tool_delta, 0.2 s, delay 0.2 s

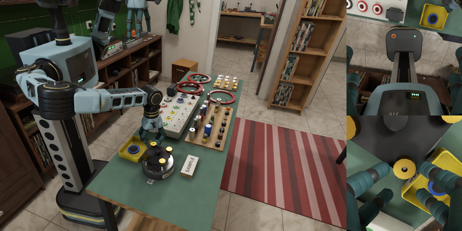R -73 576 659, 0 100 0, -96 0 -28, 31, tips 18 -24 131, 19 23 131, -19 22 131, -19 -22 131. L -129 170 852, 0 100 0, -19 0 -98, 112, tips 19 66 131, 19 -66 131, -19 -66 131, -19 66 131. Base. Camera 680, 2 56 83, 100 -3 0

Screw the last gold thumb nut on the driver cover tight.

R511517501500500371499t500500500i500501500m500500500r500500500 L500500500500500500500 B500500500
